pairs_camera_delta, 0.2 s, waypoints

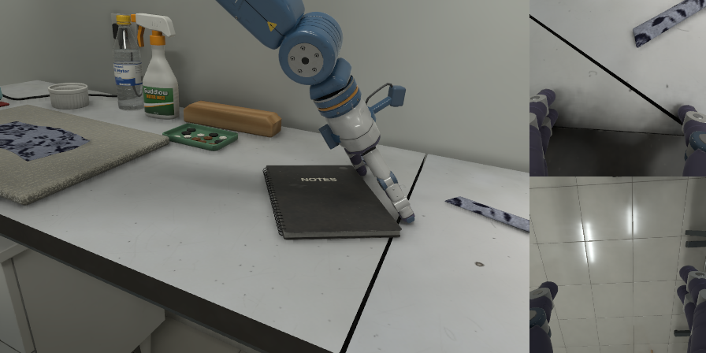R -222 216 -125, -5 91 41, 46 -35 82, 126, tips 0 -75 146, 12 74 147, -12 74 147. L 178 13 602, 51 74 44, 12 45 -89, 126, tips 0 75 145, 12 -74 147, -12 -74 147. Camera 270, 4 -91 -41

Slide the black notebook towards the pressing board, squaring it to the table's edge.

R: position x=+0 y=+0 z=+0 rotation rx=-0.1 ry=+0.0 rz=-0.1 | L: position x=-30 y=-3 z=+5 rotation rx=-0.6 ry=-0.6 rz=+2.6 middle middle_x=+0 middle_y=+0 middle_z=+0
